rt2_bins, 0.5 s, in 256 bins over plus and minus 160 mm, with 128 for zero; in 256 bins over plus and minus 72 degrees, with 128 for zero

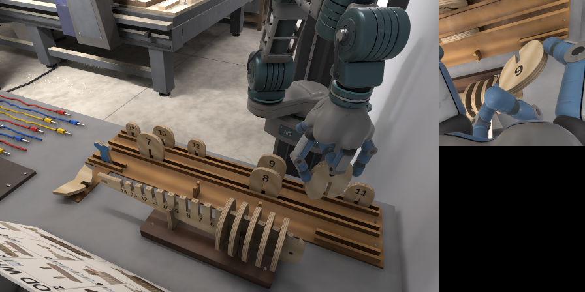R 498 128 198, 0 1 -100, 80 60 0, 84, tips 0 -126 136, 71 0 158, 0 -23 98, -31 0 160. Base. Camera 950 130 578, -69 -35 -63, -47 88 3

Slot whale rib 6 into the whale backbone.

0 196 53 164 128 128 187 122 128 128 128 128 128 128 128 128 128 128 128 128 128 128 128
